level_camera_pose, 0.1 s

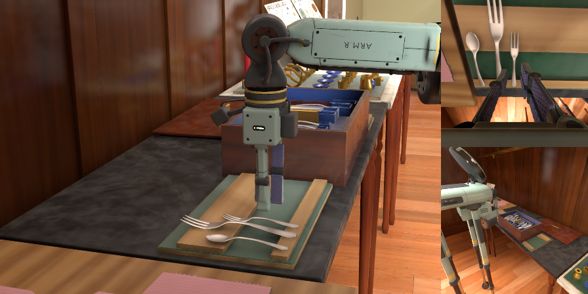R 64 351 926, 0 100 0, 30 0 95, 25. Base. Camera 1197, -1 28 96, 100 2 0
R516588482500600500530500595025 B500500500

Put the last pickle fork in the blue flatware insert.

R516592482500600500530500596025
